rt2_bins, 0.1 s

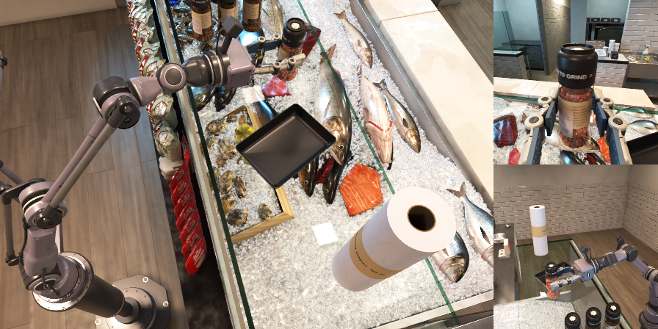R 663 157 1492, 98 14 -11, 14 -99 -1, 41. Camera 424 -328 2028, 15 44 -89, 96 -27 3

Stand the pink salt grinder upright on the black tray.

0 123 113 128 128 128 123 179
